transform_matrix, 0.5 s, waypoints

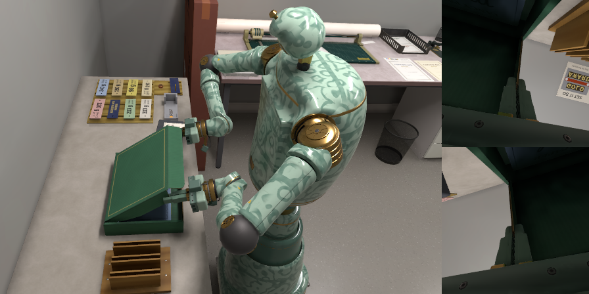R 449 -171 981, 98 -2 -22, 3 100 4, 2. L 446 156 980, 97 0 -24, -1 100 -4, 2. Base. Camera 436 915 1823, -14 -76 -63, -99 11 9
right matrix: -0.217 0.028 0.976 0.449 0.048 0.999 -0.018 -0.171 -0.975 0.043 -0.218 0.981; gripper: 0.002
left matrix: -0.243 -0.011 0.970 0.446 -0.042 0.999 0.001 0.156 -0.969 -0.040 -0.243 0.980; gripper: 0.002
base: 0.000 0.000 0.000

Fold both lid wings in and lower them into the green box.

right matrix: -0.042 0.034 0.999 0.431 0.043 0.999 -0.033 -0.175 -0.998 0.041 -0.044 0.931; gripper: 0.026
left matrix: -0.063 -0.008 0.998 0.428 -0.057 0.998 0.004 0.157 -0.996 -0.056 -0.063 0.937; gripper: 0.000
